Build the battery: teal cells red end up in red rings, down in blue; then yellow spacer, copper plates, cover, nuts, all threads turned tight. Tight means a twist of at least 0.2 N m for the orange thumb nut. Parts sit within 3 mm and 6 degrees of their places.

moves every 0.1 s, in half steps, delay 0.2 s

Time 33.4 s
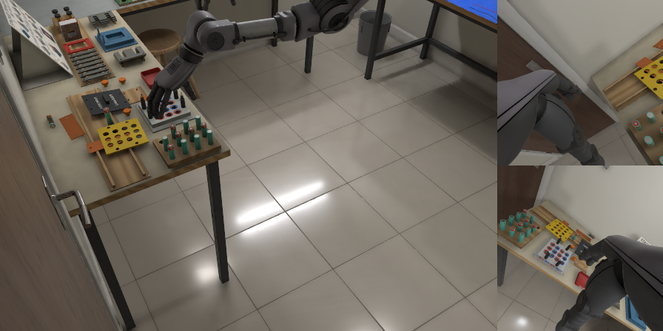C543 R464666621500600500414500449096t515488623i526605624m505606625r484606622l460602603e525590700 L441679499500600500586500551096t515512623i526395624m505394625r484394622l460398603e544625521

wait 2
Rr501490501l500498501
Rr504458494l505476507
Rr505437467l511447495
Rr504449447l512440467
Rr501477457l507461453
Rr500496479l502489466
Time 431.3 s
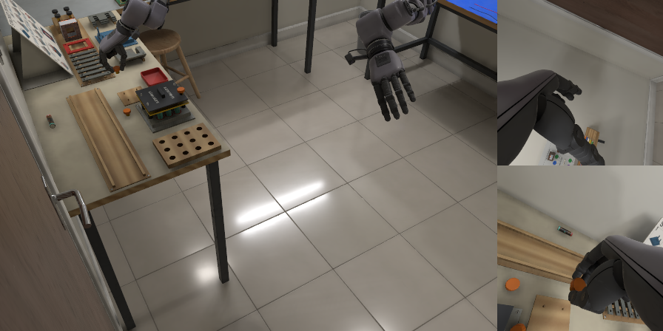C543 R373710594499600500404499473018t514529624i522561626m505562625r488543555l472540551e435623664 L579666472540578451531539587096t515512623i526395624m505394625r484394622l460398603e617646582

R529500461500424500500
R526500471500424500500
R522500479499428498500
R520500483499434498500
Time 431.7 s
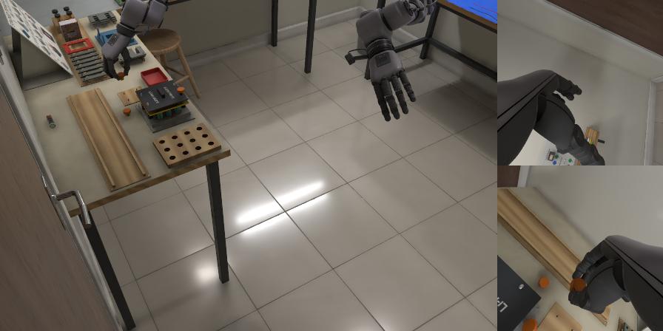C543 R381710584499600501437500423018t514529624i522561626m505562625r488543555l472540551e433622664 L579666472540578451531539587096t515512623i526395624m505394625r484394622l460398603e617646582

R519500489500436500500
R518500491500436500500
R518500491502436499500
R518498491502436499500
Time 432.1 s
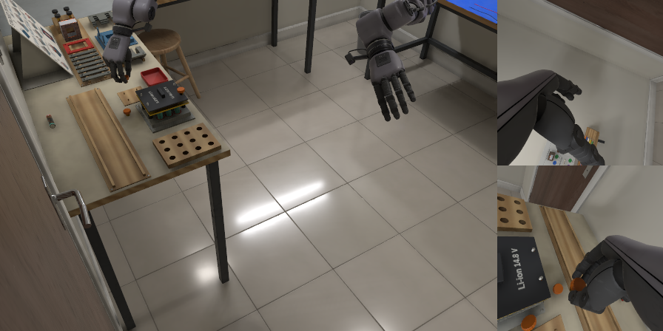C543 R384710581499600500475500403018t514529624i522561626m505562625r488543555l472540551e428618662 L579666472540578451531539587096t515512623i526395624m505394625r484394622l460398603e617646582

R518498491500430497500
R518498491500426497500
R520498490500424497500
R524498492500424497500
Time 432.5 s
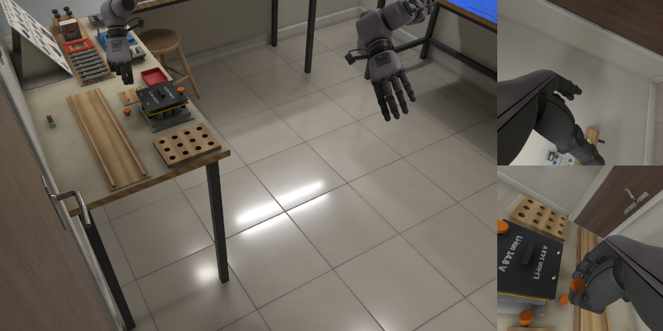C543 R389710579499600500532500405018t514529624i522561626m505562625r488543555l472540551e419615653 L579666472540578451531539587096t515512623i526395624m505394625r484394622l460398603e617646582

R522500493502424499500
R519500496502424499500
R518502494503422498500
R512508496504426499500
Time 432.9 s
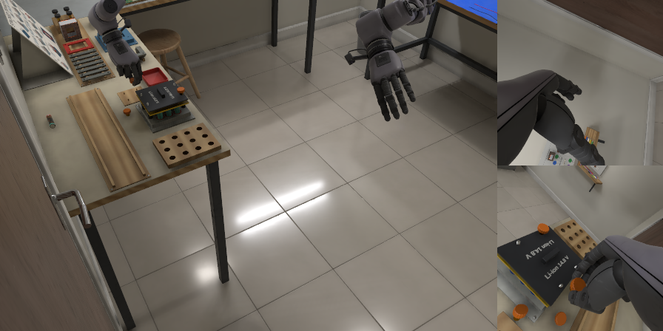C543 R393710577499600499579500438018t514529624i522561626m505562625r488543555l472540551e420622642 L579666472540578451531539587096t515512623i526395624m505394625r484394622l460398603e617646582

R509514498503424500500
R503516500503424500500t503519494m500491496
R501516502504426499500
R503518500504426499500
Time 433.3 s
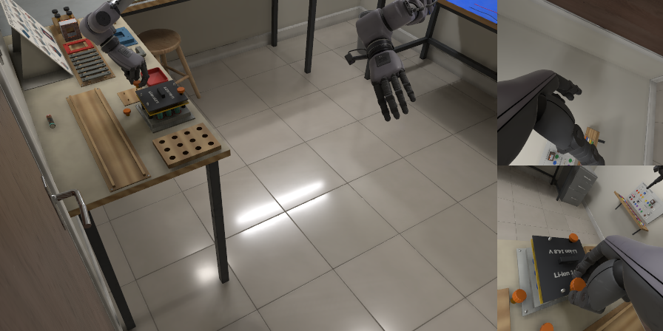C543 R395712577499600498600501491018t514529624i522561626m505562625r488543555l472540551e425630624 L579666472540578451531539587096t515512623i526395624m505394625r484394622l460398603e617646582

R503518500503430500500
R501512502503446500500
R500506503503466500500
R500504503503484500500
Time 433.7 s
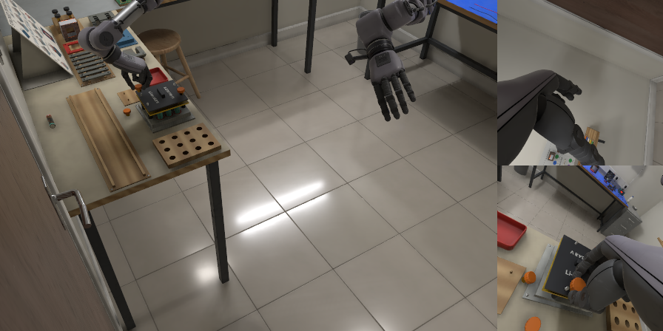C543 R395716576500600499592500539018t515529624i522561626m505562625r488543555l472540551e430634609 L579666471540578451531539587096t515512623i526395624m505394625r484394622l460398603e617646582

hold
hold
hold
R502504503
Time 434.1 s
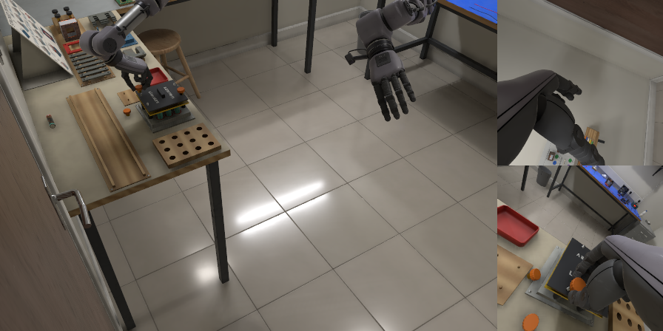C543 R395716577500600500589500546018t515529624i522561626m505562625r488543555l472540551e431635607 L579666472540578451531539587096t515512623i526395624m505394625r484394622l460398603e617646582

R504510505
R502514503
R501512502
R500510500
R500510500
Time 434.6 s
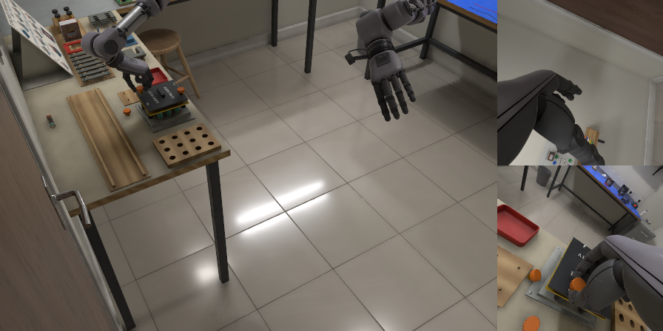C543 R396718577500600500589500545018t515529624i522561626m505562625r488543555l472540551e432635606 L579666472540578451531539587096t515512623i526395624m505394625r484394622l460398603e617646582

hold
hold
hold
R500502500500522500500
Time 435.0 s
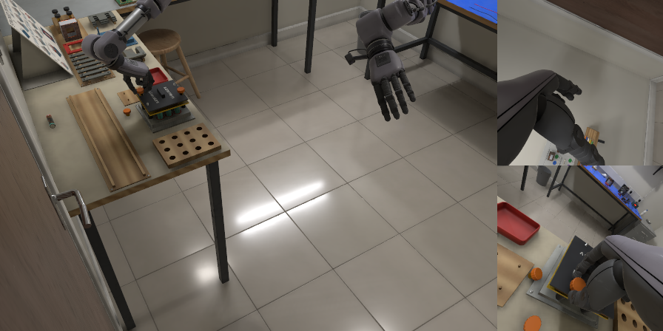C543 R396720577500600500589500545018t515529624i522561626m505562625r488543555l472540551e432634604 L579666472540578451531539587096t515512623i526395624m505394625r484394622l460398603e617646582

R500502500500550500500
R501502502498576501500
R503502500498596501500
R503502500500608500500
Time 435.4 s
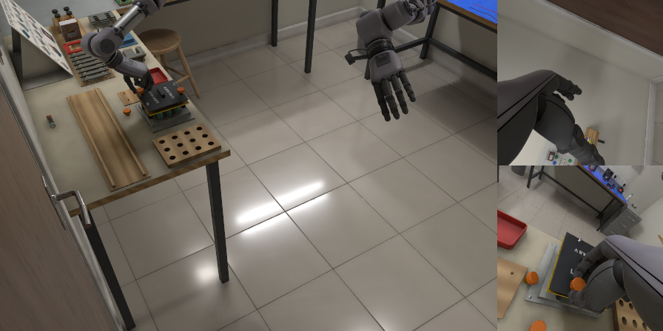C543 R396720577500600500597500522018t515529624i522561626m505562625r488543555l472540551e430634607 L579666472540578451531539587096t515512623i526395624m505394625r484394622l460398603e617646582

R500502500499608498500
R500502500497608500500
R502502499498610501500
R501502502498606501500
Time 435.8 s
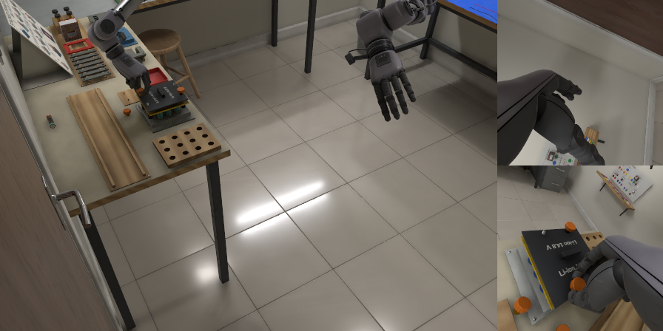C543 R396720577499600501584501446018t515529624i522561626m505562625r488543555l472540551e426631629 L579666472539578451531539587096t515512623i526395624m505394625r484394622l460398603e617646582

R501502502498602501500
R501502502498590501500
R501502502498578501500
R501502502498574501500
